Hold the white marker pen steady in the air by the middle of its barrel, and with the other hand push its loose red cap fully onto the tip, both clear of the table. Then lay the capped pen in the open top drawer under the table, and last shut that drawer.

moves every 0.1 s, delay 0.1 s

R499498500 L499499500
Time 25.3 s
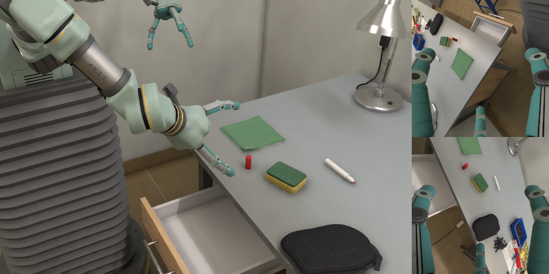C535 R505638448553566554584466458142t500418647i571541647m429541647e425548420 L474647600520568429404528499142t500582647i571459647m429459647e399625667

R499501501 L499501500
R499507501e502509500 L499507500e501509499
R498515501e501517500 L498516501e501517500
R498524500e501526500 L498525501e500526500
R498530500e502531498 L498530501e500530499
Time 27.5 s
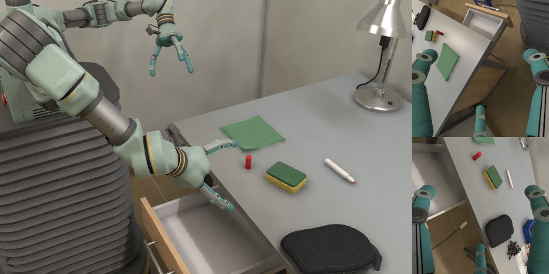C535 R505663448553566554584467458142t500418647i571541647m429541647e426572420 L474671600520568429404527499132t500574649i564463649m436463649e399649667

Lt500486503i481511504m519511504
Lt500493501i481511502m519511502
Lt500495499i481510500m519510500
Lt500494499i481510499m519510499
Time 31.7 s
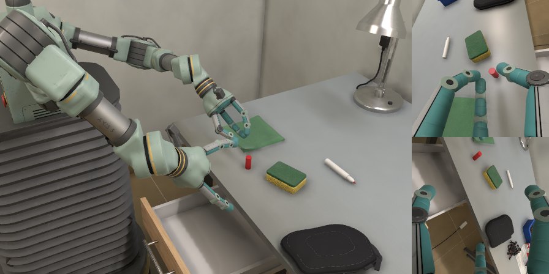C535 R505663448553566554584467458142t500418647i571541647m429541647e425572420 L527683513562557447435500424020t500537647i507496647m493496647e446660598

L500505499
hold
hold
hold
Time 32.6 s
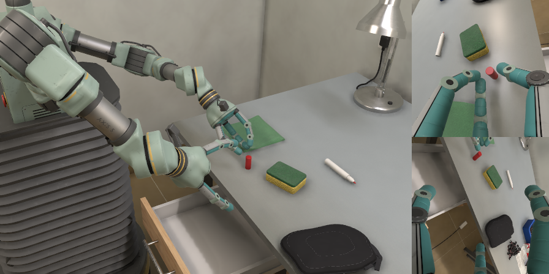C535 R505663448553566554584467458142t500418647i571541647m429541647e425572420 L529691511562558447435500424020t500537647i507496647m493496647e445664594

L504516497
L503514496
L503513497
L502509498
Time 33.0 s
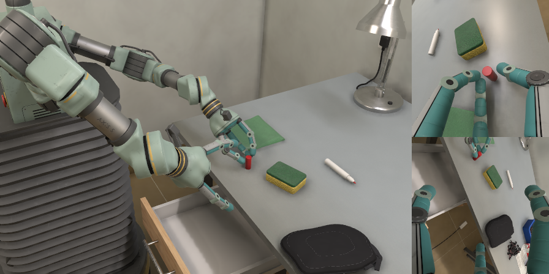C535 R505663448553566554584467458142t500418647i571541647m429541647e425572420 L531697510562557446435499424020t500537647i507496647m493496647e444666590

hold
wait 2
L498498500
hold
hold
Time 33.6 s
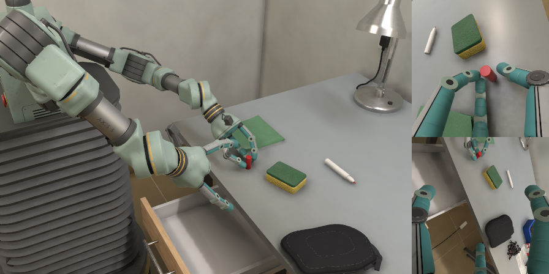C535 R505663448553566554584467458142t500418647i571541647m429541647e425572420 L532699509562557446435500424020t500537647i507496647m493496647e444666589

L498497500
hold
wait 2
Lt500496500i496502499m504502499
Lt500495500
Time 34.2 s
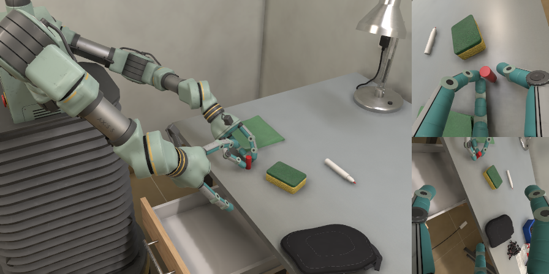C535 R505663448553566554584467458142t500418647i571541647m429541647e425572420 L532699509562557446435500424019t500537647i507496647m493496647e444666589

hold
Lt500495500
Lt500495500i497501499m503501499
Lt500495500
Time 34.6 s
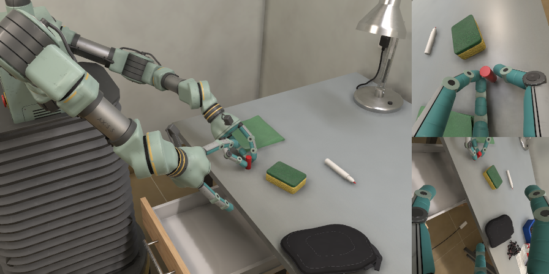C535 R505663448553566554584467458142t500418647i571541647m429541647e425572420 L532699509562557446435500424014t500530647i507497647m493497647e444666589

Lt500495500
Lt500498500
Lt500497499i493503497m507503497
Lt500494498i489505494m511505494
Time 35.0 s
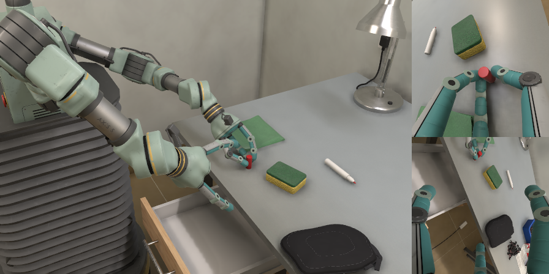C535 R505663448553566554584467458142t500418647i571541647m429541647e425572420 L532699509562557446435500424012t500528647i506497648m494497648e444666590

Lt500491496i486507491m514507491
Lt500492497
Lt500492497i486507492m514507492
hold
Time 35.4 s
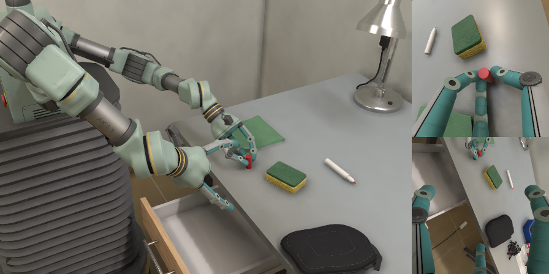C535 R505663448553566554584467458142t500418647i571541647m429541647e425572420 L532699509562557446435500424009t500526646i506498647m495498647e444666590

hold
Rt500501499i496498500m504498500
Rt500512504i482489506m518489506
Rt500513504i482489505m518489505
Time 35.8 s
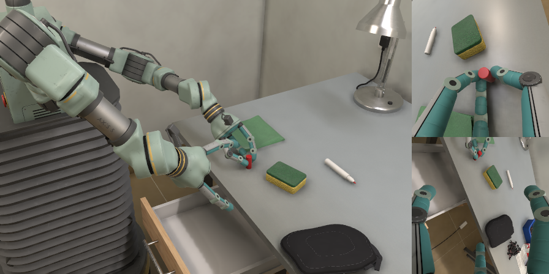C535 R505663448553566554584467458139t500421647i566538648m434538648e425572420 L532699509562557446435500424009t500526646i506498648m495498647e444666590

Rt500514504i482489504m518489504
Ri481489502m519489502
Rt500506501i481490501m519490501
Rt500506500i481490500m519490500
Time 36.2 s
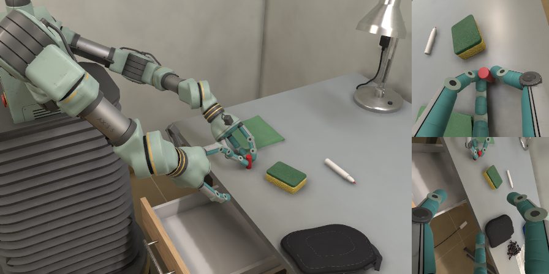C535 R505663448553566554584467458093t500435651i543524653m457524653e425572420 L532699509562557446435500424009t500526646i506498648m495498647e444666590

Rt500506499i482490498m518490498
Rt500507499i484490498m516490498
Rt500509499i485491498m515491498
Rt500511498i487492498m513492498
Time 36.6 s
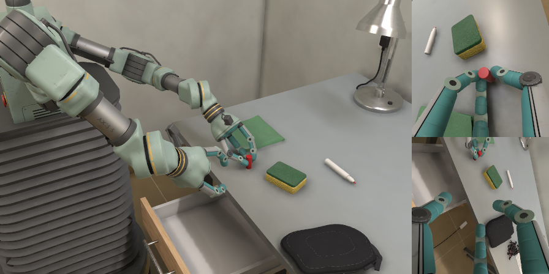C535 R505663448553566554584467458062t500442650i525515651m475515651e425572420 L532699509562557446435500424009t500526646i506498648m495498647e444666590

Rt500511497i487493497m513493497
Rt500510497i488493496m512493496
Ri491495497m509495497
hold
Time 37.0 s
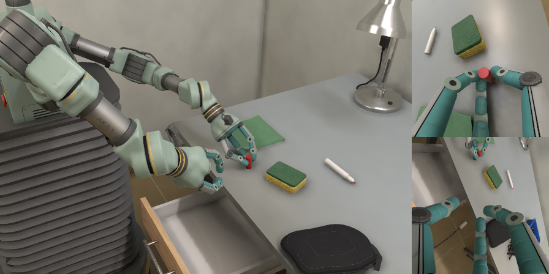C535 R505663448553566554584467458030t500455647i511506648m489506648e425572420 L532699509562557446435500424009t500526646i506498648m495498647e444666590

R498498501
R497497501
hold
hold
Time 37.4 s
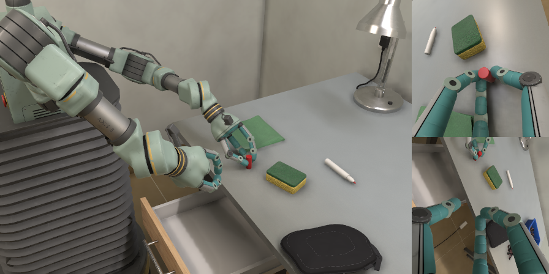C535 R504663448553566554584467458024t500457647i507504647m493504647e425572420 L532699509562557446435500424009t500526646i506498648m495498647e444666590

hold
R507499507501505500500 L499485500
R516500513502511500500 L498472502e506485506
R526501522503517500500 L495459511497498500500e506484517
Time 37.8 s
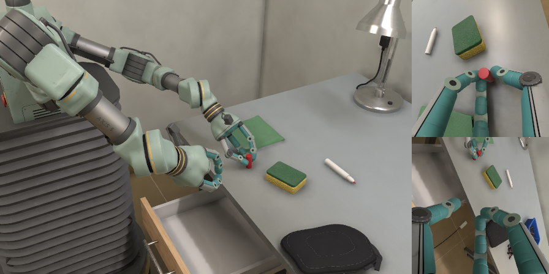C535 R506663449554565553583467456024t500457647i507504647m493504647e425572420 L532697509562557446435500424009t500526646i506498648m495498647e444666590

R531501526503521500500 L490458523494495501500e502490530
R534502529503523500500 L485463538490490503500
R535502530503524501500 L480471549487488504500
R535502530503524501500 L478477556485486504500
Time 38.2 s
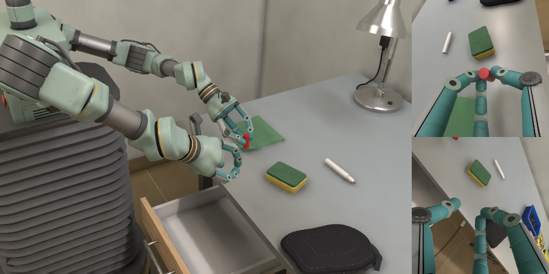C535 R519664458567564539568470433024t500457647i507504647m493504647e427585412 L528682520566554447442490419009t500526646i506498648m495498647e443664603

R536502529503524501500 L478479558485485504500
R537501529503524500500 L478480558485485504500
R538501529503525499500 L478480557485485504500e474515543
R538501529503525499500 L478480558485485504500
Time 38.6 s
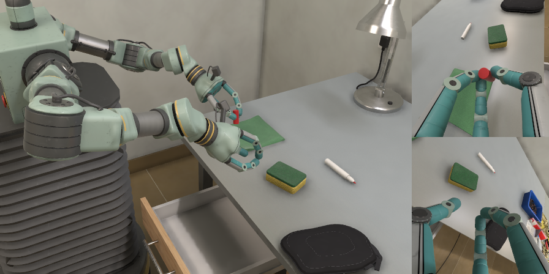C535 R532665468574563522547474415024t500457647i507504647m493504647e441608407 L521676540572548450458473413009t500526646i506498648m495498647e435671620

R537501528503525499500 L477479557485485504500e471517534
R537502527503525500500 L477479557485486504500e469528520
R536501527503524500500 L478480555485486503500e469532512
R533500527502521499500e558590562 L481482550487487503500e473529505
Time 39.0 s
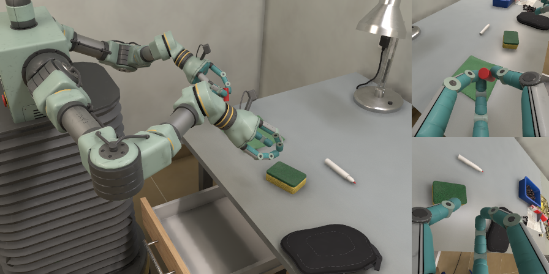C535 R546666477578563502520478404024t500457647i507504647m493504647e463638417 L513669560578543455475455414009t500526646i506498648m495498647e424679629

R529499524502519499500e547593574 L483484544488488503500e479524500
R525501520502517500500e537591584 L484486540489490503500e483521496
R527503519502519500500e532580597 L483485542489489503500e483519497
R531503522502521500500e530558603 L482483546488488503500e484517499
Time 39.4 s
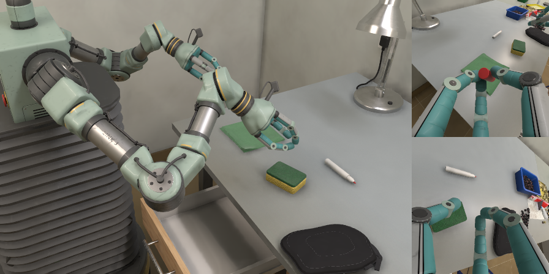C535 R556667485577563488499482402024t500457647i507504647m493504647e478667443 L508664575582540460488443419009t500526646i506498648m495498647e417687629

R534503527502523500500e528535604 L482483546488488503500e487513499
R536502529502524500500e525514597 L484486540489490503500e490511497
R537501530502525500500e522497589 L489490527493493502500e495508495
R538500529502525500500e520484583 L494494513
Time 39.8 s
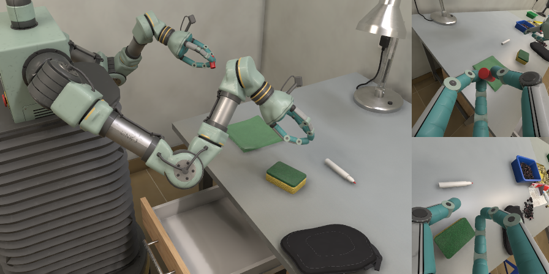C535 R568668494570565470472486405024t500457647i507504647m493504647e487676477 L503659589586538465500432426009t500526646i506498648m495498647e413691629

R538501528502524500500e517474578
R537502527502523500500e515465574
R534514521501520499500e509467560
R529530512501516499500e504474544
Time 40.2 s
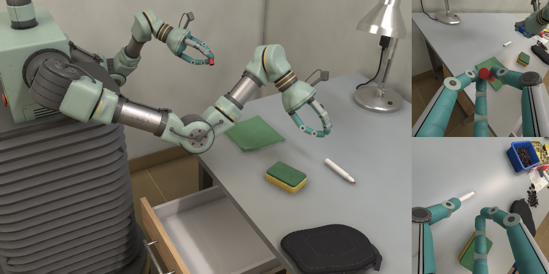C535 R580670502559568456450489414024t500457647i507504647m493504647e491669497 L503659590586538466501432427009t500526646i506498648m495498647e413691628

R521542501500510499500e499489525
R514543493e497500512
R507531491e496506504
hold
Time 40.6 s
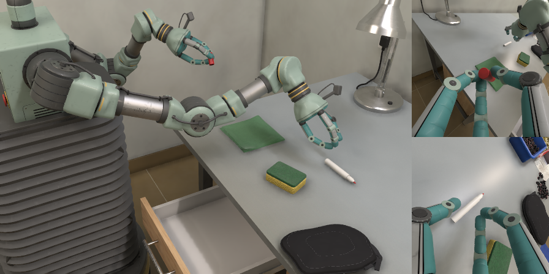C535 R587685502554568450440489421024t500457647i507504647m493504647e491664510 L503659590586538466501432427009t500526646i506498648m495498647e413691628

hold
R499499499
hold
hold
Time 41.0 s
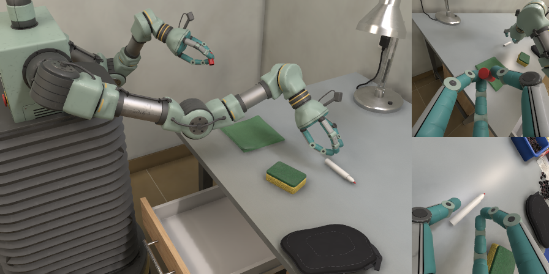C535 R588687502554567450440489421024t500457647i507504647m493504647e491665510 L503659590586538466501432427009t500526646i506498648m495498647e413691628

hold
R498498500
hold
R497497500
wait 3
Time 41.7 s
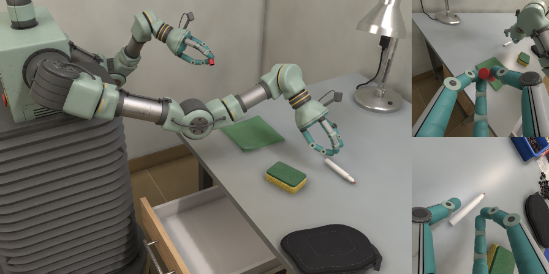C535 R587686502554567450440489421024t500457647i507504647m493504647e491665509 L503659590586538466501432427009t500526646i506498648m495498647e413691628

R500507497
R502516493500500499500e499503500
R504524490e498504501
R504526491e498504502
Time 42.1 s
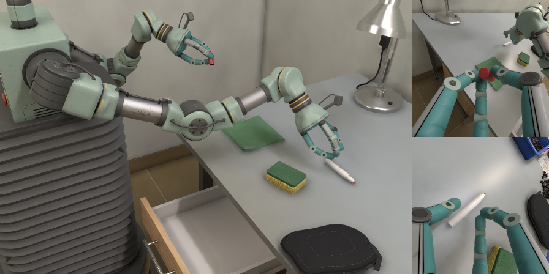C535 R589691500555567450440490421024t500457647i507504647m493504647e490667509 L503659590586538466501432427009t500526646i506498648m495498647e413691628

R502523494e499502500
R500520496
R499515498
R498513499
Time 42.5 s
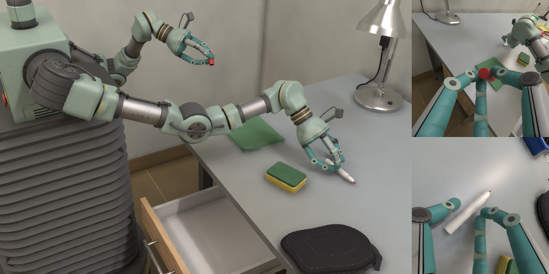C535 R590699498555567450440490421024t500457647i507504647m493504647e490668509 L503659590586538466501432427009t500526646i506498648m495498647e413691628

hold
R498503500
hold
hold
hold
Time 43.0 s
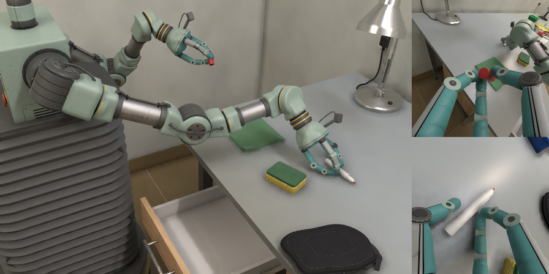C535 R590701498555567450440490421024t500457647i508504647m493504647e489669509 L503659590586538466501432427009t500526646i506498648m495498647e413691628

Rt500505500i496498500m503498500
hold
Rt500505500m503498500
Rt500505500
Rt500505500
Rt500505500
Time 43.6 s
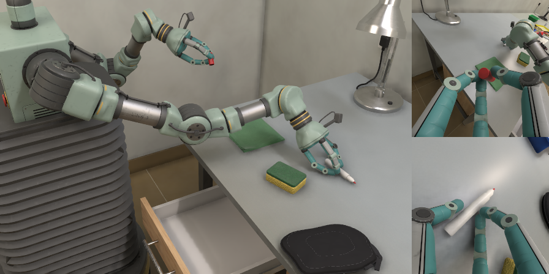C535 R590701498555567450440490421018t500463647i507503648m494503648e489669509 L503659590586538466501432427009t500526646i506498648m495498647e413691628

Rt500505500
Rt500506500
Rt500506500
Rt500506500
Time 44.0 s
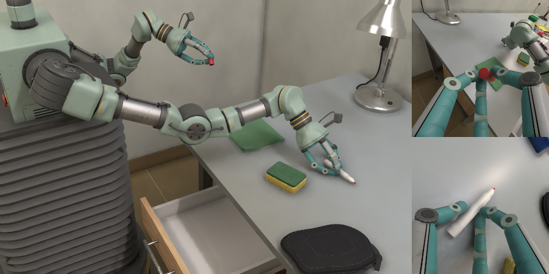C535 R590701498555567450440490421014t500470647i507503648m495503647e489669509 L503659590586538466501432427009t500526646i506498648m495498647e413691628

Rt500506500
Rt500503499i493497496m505497497
Rt500505498i489495494m509495495
Rt500508496i485492491m513492492
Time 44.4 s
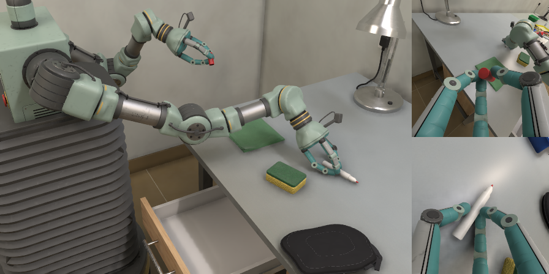C535 R590701498555567450440490421011t500473647i507503648m495503648e489669509 L503659590586538466501432427009t500526646i506498648m495498647e413691628

Rt500506497i488494493m510495494
Rt500505498
hold
hold
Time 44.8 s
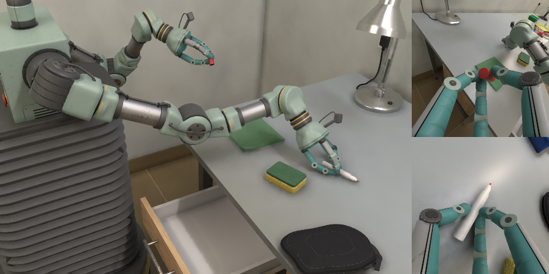C535 R590701498555567450440490421010t500474646i507502648m495502647e489669509 L503659590586538466501432427009t500526646i506498648m495498647e413691628

R495499500502499503500
R491500500506497506500
R486500500509496510500
R483500500512495512500m510495494
